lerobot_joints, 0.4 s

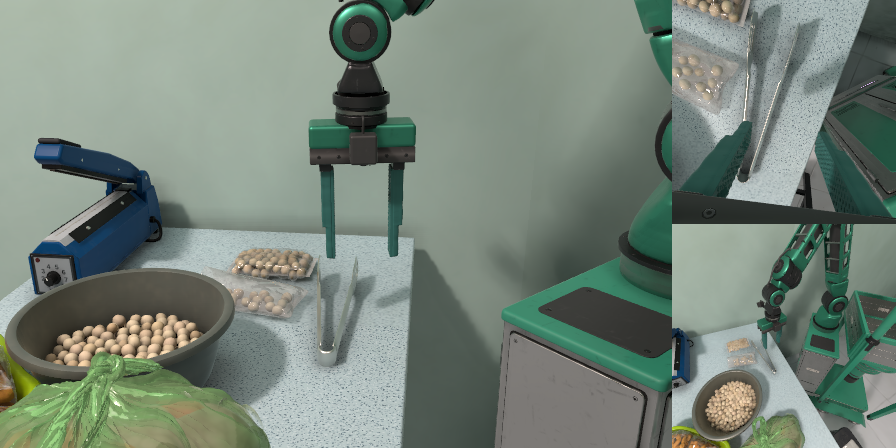R joints -25 17 32 129 12 36 85, 528 272 109, -1 -1 -100, -58 -81 1, 70. Camera -93 787 439, 75 -57 -35, -61 -79 -1
{"j1.pos": -25.2, "j2.pos": 17.0, "j3.pos": 32.2, "j4.pos": 128.6, "j5.pos": 12.1, "j6.pos": 36.5, "j7.pos": 84.8, "grip.pos": 55}

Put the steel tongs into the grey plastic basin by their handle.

{"j1.pos": -29.7, "j2.pos": 25.2, "j3.pos": 32.4, "j4.pos": 124.4, "j5.pos": 16.5, "j6.pos": 32.5, "j7.pos": 91.2, "grip.pos": 55}
